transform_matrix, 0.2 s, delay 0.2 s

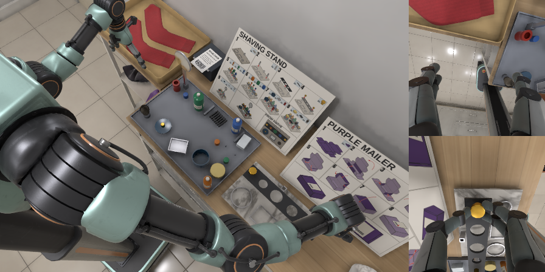R 390 -639 101, 0 0 -100, -100 9 0, 17, tips 0 -18 145, 12 17 147, -12 15 146. L 491 230 189, 0 0 -100, 0 -100 0, 126, tips 0 75 145, 12 -74 147, -12 -74 147. Base. Camera 94 -440 1032, 33 25 -91, 61 -79 0
right matrix: -0.087 -0.996 -0.001 0.390 -0.996 0.087 0.002 -0.639 -0.001 0.001 -1.000 0.101; gripper: 0.017; thumb: 0.000 -0.018 0.145; index: 0.012 0.017 0.147; middle: -0.012 0.015 0.146
left matrix: 1.000 0.000 -0.002 0.491 0.000 -1.000 0.001 0.230 -0.002 -0.001 -1.000 0.189; gripper: 0.126; thumb: 0.000 0.075 0.145; index: 0.012 -0.074 0.147; middle: -0.012 -0.074 0.147
base: 0.000 0.000 0.000

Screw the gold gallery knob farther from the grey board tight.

right matrix: -0.309 -0.951 -0.001 0.391 -0.951 0.309 0.001 -0.639 -0.001 0.002 -1.000 0.102; gripper: 0.022; thumb: 0.000 -0.021 0.145; index: 0.012 0.020 0.147; middle: -0.012 0.019 0.146
left matrix: 1.000 0.000 -0.002 0.491 0.000 -1.000 0.000 0.230 -0.002 0.000 -1.000 0.189
